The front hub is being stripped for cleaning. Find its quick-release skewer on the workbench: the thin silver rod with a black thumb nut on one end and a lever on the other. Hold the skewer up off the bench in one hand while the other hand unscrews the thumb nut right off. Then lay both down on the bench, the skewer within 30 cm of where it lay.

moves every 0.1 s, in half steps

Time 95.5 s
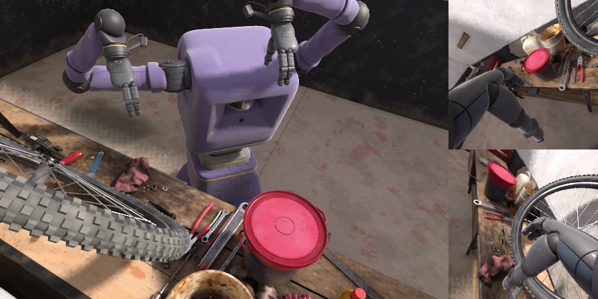C545 R443616413500600500532500405083t517489604i526592607m507592607e388627454 L542590421500600500468500595083t517511604i526408607m507408607e603568469

R501498503 L501498503
hold
Re497494507 L501500503e501498496
R501498503e496490516 Le504492500
Re493484523 Le506488500
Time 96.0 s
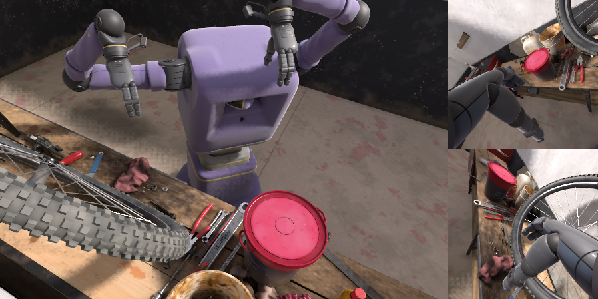C545 R443616413500600500532500405083t517489604i526592607m507592607e387626456 L542590421500600500468500595083t517511604i526408607m507408607e603567469

Re493480529 L503500503e506484500
Re491476533 Le506480500
R503500503e491472535 Le506478500
Re492468538 Le506476500
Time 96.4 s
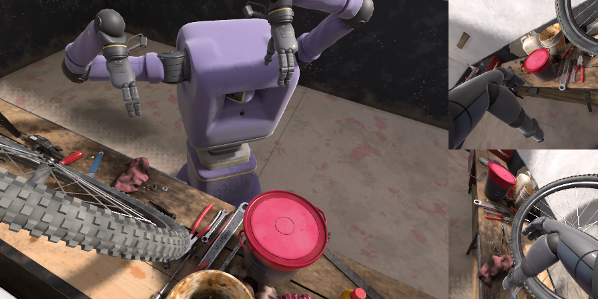C545 R443616413500600500532500405083t517489604i526592607m507592607e386621463 L542590421500600500468500595083t517511604i526408607m507408607e604563469

Re493468536 Le504474500
R501498503e493466534 Le504474500
Re493464534 Le504472501
R500498504e493464529 Le504474501
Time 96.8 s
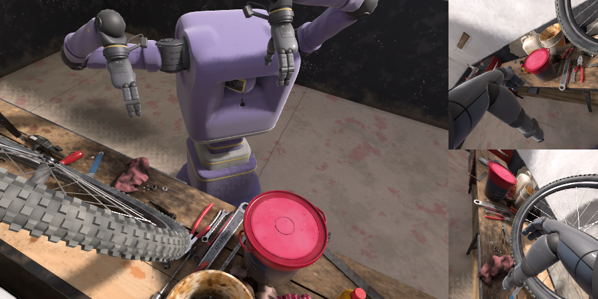C545 R443617413500600500532500405083t517489604i526592607m507592607e384614471 L542590421500600500468500595083t517511604i526408607m507408607e605557470

Re494466526 Le502476501
R501496503e496470520 L500498504e502478501
R501496503e497476514 Le502482501
Re498482510 L501496503e501486498
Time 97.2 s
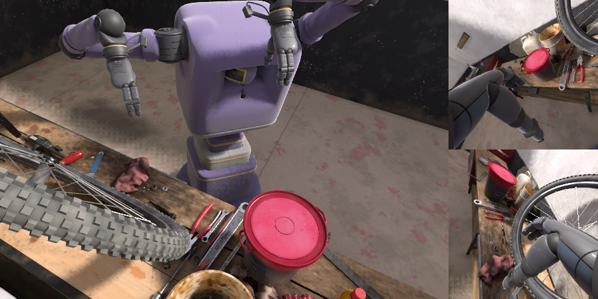C545 R443616413501600500532500405083t517489604i526592607m507592607e383607476 L542590421500600500468500595083t517511604i526408607m507408607e606551470

Re498486506 Le501488498
R501494503
L502496505
hold
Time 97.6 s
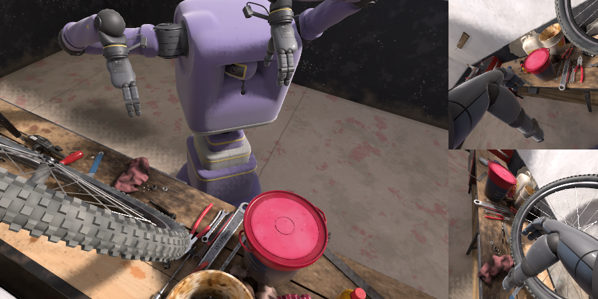C545 R443616413501600500532500405083t517489604i526592607m507592607e382606477 L542591421500600500468500595083t517511604i526408607m507408607e606550470

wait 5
L501498503
hold
hold
hold
hold
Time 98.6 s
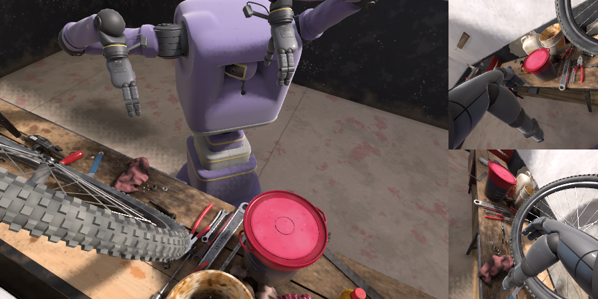C545 R443616413501600500532500405083t517489604i526592607m507592607e382606477 L542590421500600500468500595083t517511604i526408607m507408607e606550470

Re502506490
Re502516484
Re503520482 Le503502499
Re505520482
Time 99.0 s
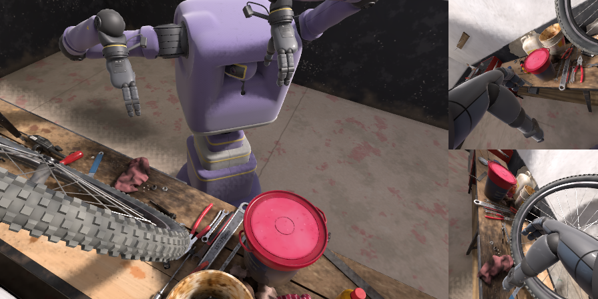C545 R443616413501600500532500405083t517489604i526592607m507592607e383609475 L542590421500600500468500595083t517511604i526408607m507408607e606550470

Re505518482
Re505520481
Re504516484
Re504518484
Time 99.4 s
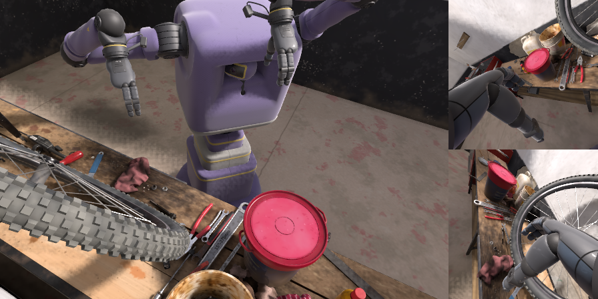C545 R443616413501600500532500405083t517489604i526592607m507592607e384613471 L542590421500600500468500595083t517511604i526408607m507408607e606550470

Re505522482
Re508518479
Re507516483
Re507516483
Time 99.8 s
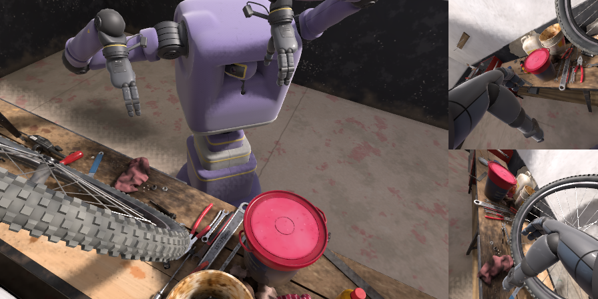C545 R443616413501600500532500405083t517489604i526592607m507592607e385617468 L542590421500600500468500595083t517511604i526408607m507408607e606550470

R500496504e507518483
Re507520483
Re510516480
Re510518480
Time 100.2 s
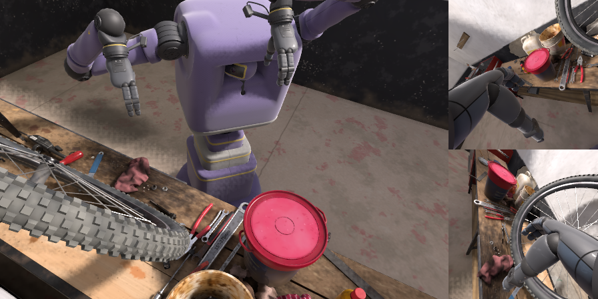C545 R443616413501600500533500405083t517489604i526592607m507592607e387621464 L542590421500600500468500595083t517511604i526408607m507408607e606550470

Re510518480
Re512518479
Re513518477
R499496502e512522479
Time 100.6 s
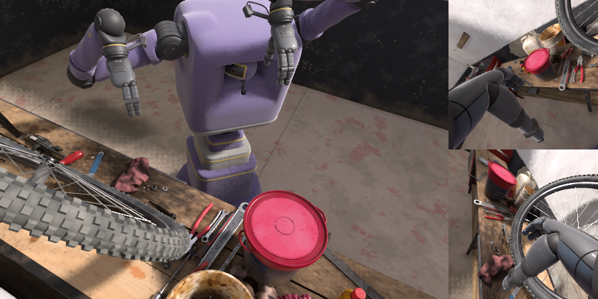C545 R443616413501600500533500405083t517489604i526592607m507592607e389626460 L542590421500600500468500595083t517511604i526408607m507408607e606550470

R499506491499500502500t500508501i500492500m500492500e510518487 Lt500492501i500508500m500508500
R499528459495500507500t500511501i500488500m500488500e500504504 Lt500489501i500512500m500512500
R499552431492500510500t500512501i500488500m500488500e497500514 Lt500488501i500512500m500512500
R499568425491498512500t500513500i500489500m500489500 Lt500487500i500512500m500512500
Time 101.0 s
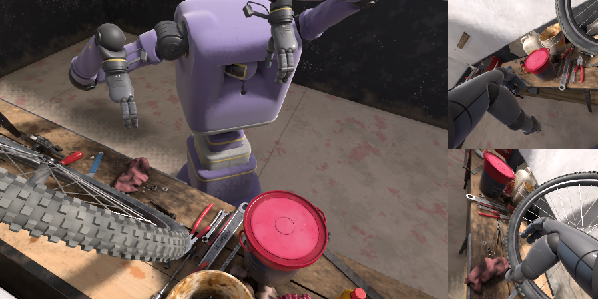C545 R442624402496600497533498406065t517500606i526580607m507580607e390628459 L542590421500600500468500595064t517500606i526420607m507420607e606550470

R502576434488498515500t500513500i500488500m500488500 Lt500487500i500512500m500512500
R507588449485498516500t500513500i500488500m500488500 Lt500487500i500512500m500512500
R509596461485498518500t500513500i500488500m500488500e509530516 Lt500494500i500510500m500510500
R512596464484498519500t500504500i500494500m500495500e506524511 Lt500496500i500505500m500505500
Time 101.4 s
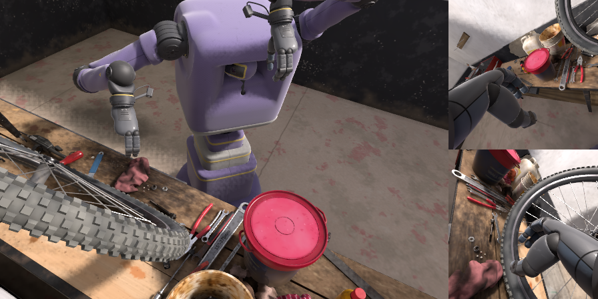C545 R443644390484598487534494406036t517515606i526567607m507567607e391632463 L542590421500600500468500595039t517487606i526433607m507433607e606550470

R518588464484498519500t501510498i500493498m500497499e503506497 Lt500497500i500503500m500503500
R532558467487498516500t500502500i500495500m500495500e502482468 Lt500496499i500504499m500502499
R542534469489500513500t500502500e515494450 Lt500501500i500501500m500501500
R546520469489500511500t500503500i500496499m500498500e536532445 Lt500496499i500504499m500503499
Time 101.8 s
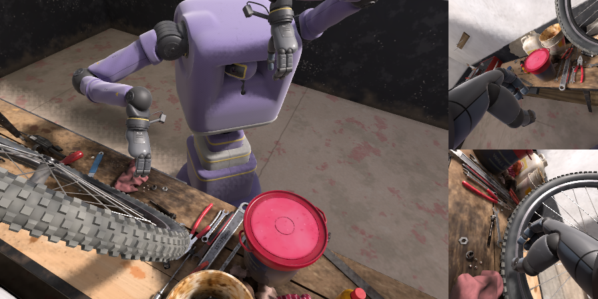C545 R450656382472594479535489407027t517519605i526561607m507561607e393632457 L542590421500600500468500595034t517485605i526435606m507435606e606550470

R555514468490498509500t501519495i500487496m500493498e560566446 Lt500500501i500499500m500499500
R561506470492498510500t500503500i500497500m500498500e577578446 Li500499500m500499500
R571502467491500512500t500497501i500501501m500501501e589576442 Lt500501500
R584502460490500513500e598558435
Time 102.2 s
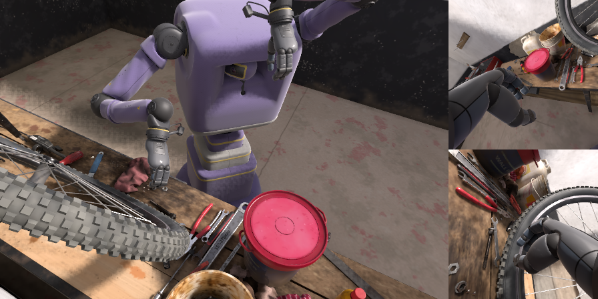C545 R464658374465590473537487408019t517524605i526558606m507558606e408647446 L542590421500600500468500595034t517484606i526435606m507435606e606550470

R594502453488498515500e601540432
R599500450487498516500
R598500452487498516500
R600498453485498516500
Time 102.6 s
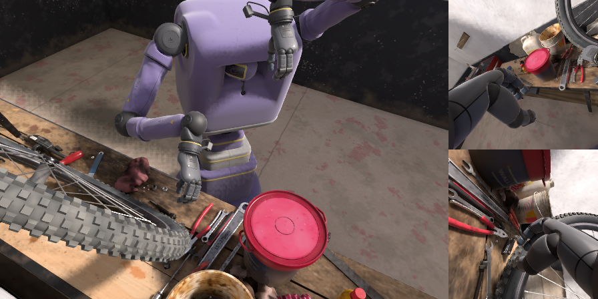C545 R485658362455582465540483410024t517521606i526560607m507560607e430654431 L542590421500600500468500595034t517485605i526435606m507435606e606550470

R599498455487498516500
R600498453487498516500
R584496460489498513500
R546496481493498506500
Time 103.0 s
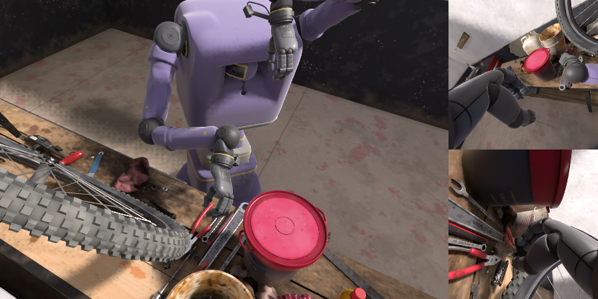C545 R504658352446573458543480412024t517521606i526560607m507560607e451653423 L542590421500600500468500595034t517485605i526435606m507435606e606550470

hold
hold
hold
hold
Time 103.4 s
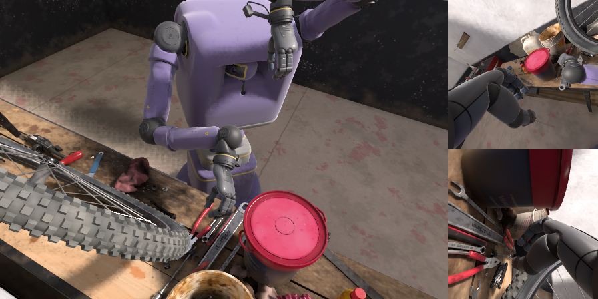C545 R504658352447573457543480412024t517521606i526560607m507560607e452653423 L542590421500600500468500595034t517485605i526435606m507435606e606550470

hold
L502496505
hold
hold
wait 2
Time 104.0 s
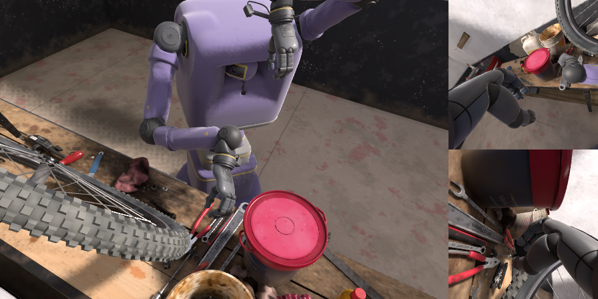C545 R504658352447573457543480412024t517521606i526560607m507560607e452653423 L542590421500600500468500595034t517485605i526435606m507435606e606550471

L499498502500502500500
L496500499499506502500
L496504494500512504500
L498506489499516504500
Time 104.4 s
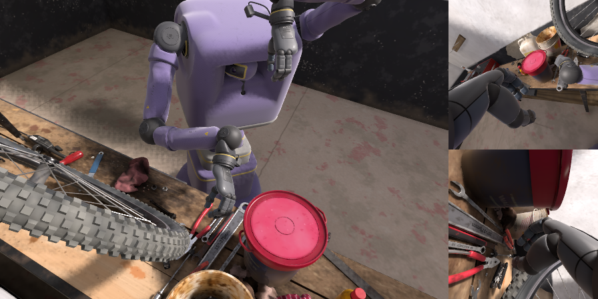C545 R504658352447573457543480412024t517521606i526560607m507560607e452653423 L541591420498600500474499597034t517485605i526435606m507435606e607551470

R501496503 L499506485496520500500
L499506480493524495500e510510495
L501508475491528490500e510508497
L505508470488532487500e510512495
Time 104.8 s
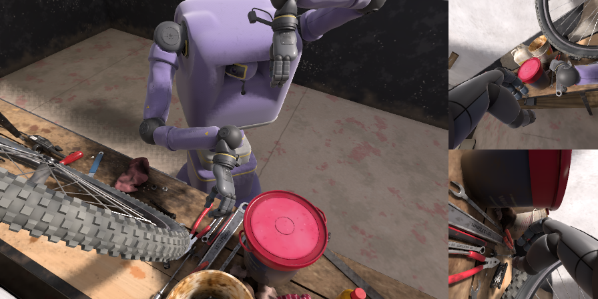C545 R504658353447573457543480412024t517521606i526560607m507560607e452653423 L541593414503600495493506600034t517485605i526435606m507435606e609553469

L509510467485534483500e514516492
L509510465484536481500e514516492
L507510464481542478500e516518493
L510512463479544472500e516520493
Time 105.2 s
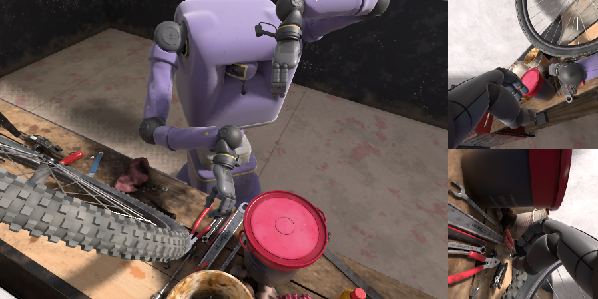C545 R504658353447573457543480412024t517521606i526560607m507560607e452653423 L543595406515597479524517596034t517485605i526435606m507435606e612556468

L511514461477546470500e517520494
L511514461475548465500
L513514462472552461500
L513516462472552457500
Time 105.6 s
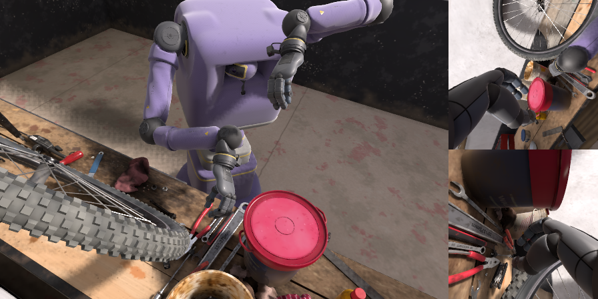C545 R504658353447573457543480412024t517521606i526560607m507560607e452653423 L546599396527584453562522575034t517485605i526435606m507435606e616560467

L511516466469552454500
L508516469468554451500
L506518472466556448500
L505520476463556445500e519528495
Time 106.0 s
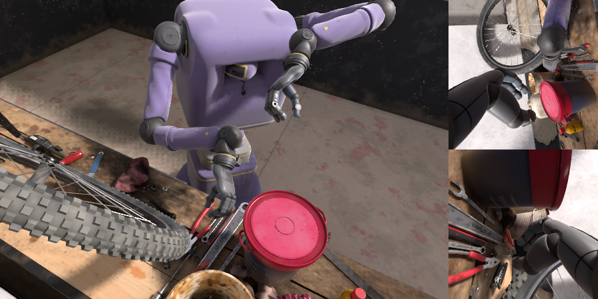C545 R504658353447573457543480412024t517521606i526560607m507560607e452653423 L548602388529557423592506540034t517485605i526435606m507435606e619564466

L503522482462554444500e519530495
L501524487462554444500e519528496
L496524494460554444500e516524498
L494524500459554441500e514524497
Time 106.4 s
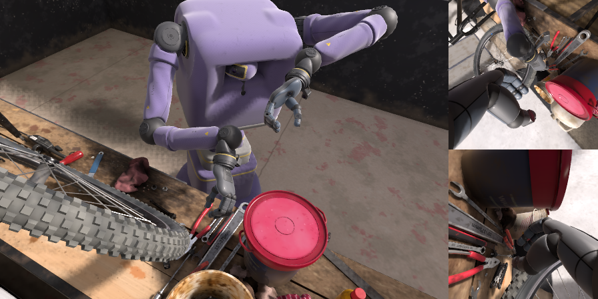C545 R504658353447573457543480412024t517521606i526560607m507560607e452653423 L547607384510522403596472503034t517485605i526435606m507435606e623570466

L494526504457554440500e511520498
L495526509456552438500e508510501
L495528513454550437500e506504502
L493528517453548439500e504502501
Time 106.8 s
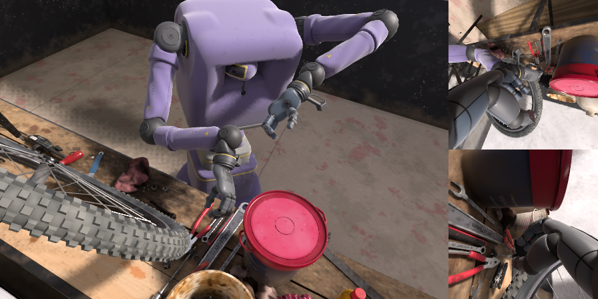C545 R504658353447573457543480412024t517521606i526560607m507560607e452653423 L545612386474491404570430488034t517485605i526435606m507435606e626572466

L494530521455548440500e504502501
L495530524458546443500e502502501
L495534528460546448500e502502501
L495536530465544452500e504502501
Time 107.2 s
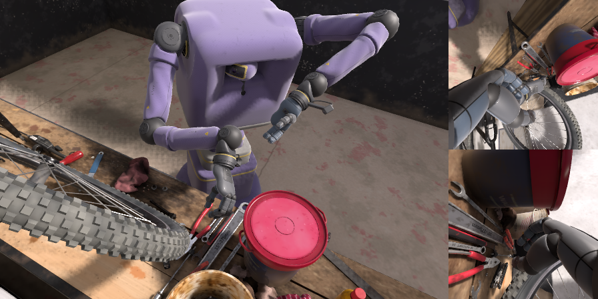C545 R504658353447573457543480412024t517521606i526560607m507560607e452653423 L543620391438482424533406496034t517485605i526435606m507435606e627572467

L498534532468542455500
L500534532470540461500
L501532530473536464500
L502530529477532470500
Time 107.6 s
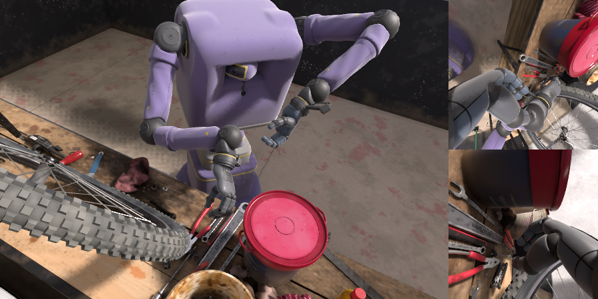C545 R504658353447573457543480412024t517521606i526560607m507560607e452653423 L542627398417488446508401510034t517485605i526435606m507435606e627572467

L503526525482528474500
L504524523485524479500
L503518520488520482500
L504514517490516487500
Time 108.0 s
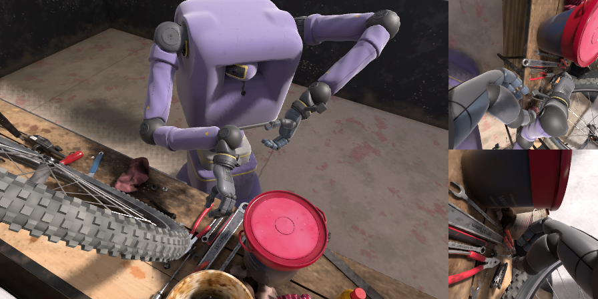C545 R504658353447573457543480412024t517521606i526560607m507560607e452653423 L543633403407498465493403523034t517485605i526435606m507435606e628573467

L502506511495510492500
L502502507498504495500
L499498504
hold
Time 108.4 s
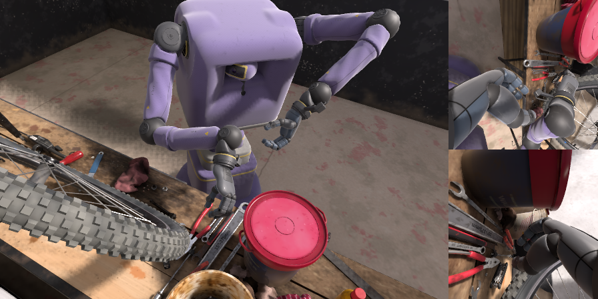C545 R504658353447573457543480412024t517521606i526560607m507560607e452653423 L543634404405500468491404525034t517485605i526435606m507435606e628572468

L499498502
hold
R493502495t500505500i500495500m500495500
R483518478
R473532464t500505500i500495500m500495500
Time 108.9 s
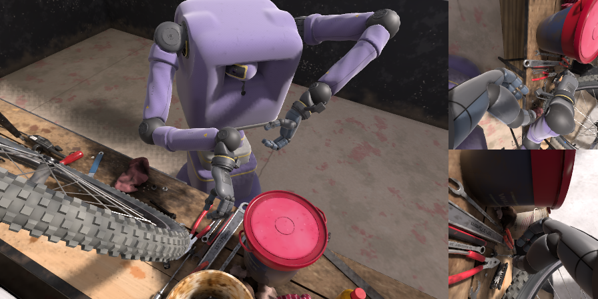C545 R502660350447573457543480412018t517524606i526557607m507557607e451653423 L543634404405500468491404525034t517485605i526435606m507435606e628572468

R469536458t500504500i500495500m500495500
R469534458500498500500t500502499i500498499m500499499
R468534455t501511497i500492497m500495499
R469534458t500502499i500498499m500499499
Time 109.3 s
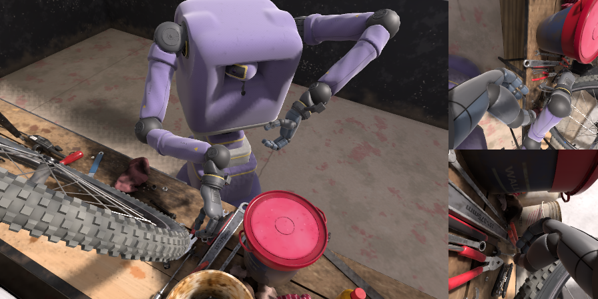C545 R496668340447573457544480412009t518528605i526553606m507553606e448653423 L543634404405500468491404525034t517485605i526435606m507435606e628572468

R471534459t500509497i500493497m500496499
R469536458t501514494i500489495m500495498e498490493
R469534458t501515494i500488495m500495498
R475528465t499493503i500503502m500504502
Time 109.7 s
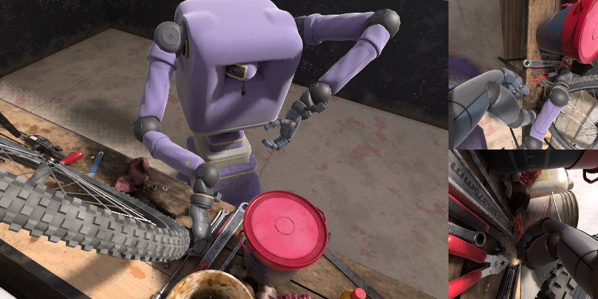C545 R490675332447573457543480412000t518538602i526547604m507547604e447651422 L543634404405500468491404525034t517485605i526435606m507435606e628572468

R488514482t499490504i500506503
hold
R499496504
hold
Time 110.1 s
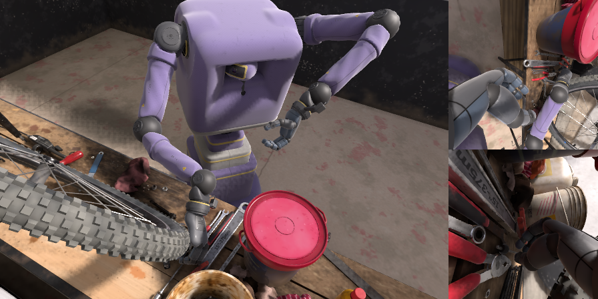C545 R487679328447573457543480412007t517529605i526551606m507551606e447651422 L543634404405500468491404525034t517485605i526435606m507435606e628572468

R499498502
R499500497
R496500494
R494502493
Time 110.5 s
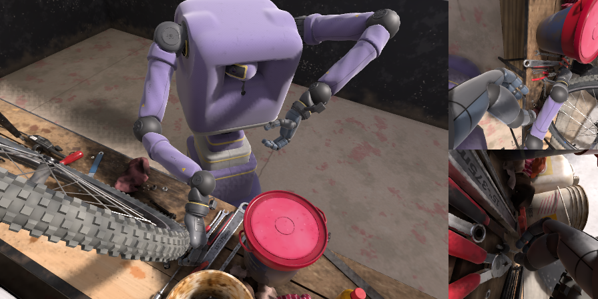C545 R487679327447573457543480412007t517529605i526552606m507552606e448651422 L543634404405500468491404525034t517485605i526435606m507435606e628572468

R493502495
R493500495
R492500493
R492502493
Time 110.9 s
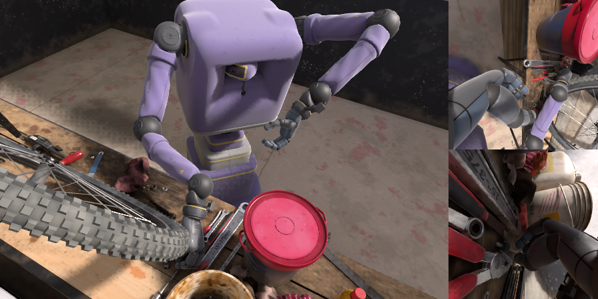C545 R485680326447573457543480412007t517529605i526552606m507552606e448651422 L543634404405500468491404525034t517485605i526435606m507435606e628572468

R496502494
R495502496
R497504497
R497506497
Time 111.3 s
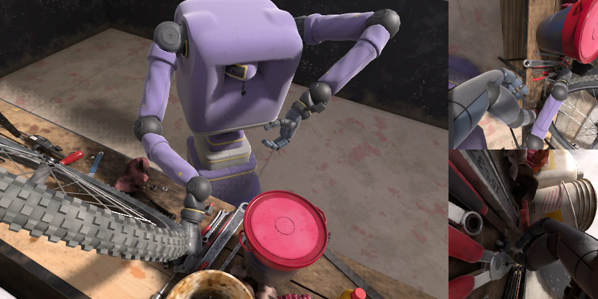C545 R484682324447573457543480412007t517529605i526552606m507552606e448650421 L543634404405500468491404525034t517485605i526435606m507435606e628572468

R498508499
R499508502
R500510504
R501496503
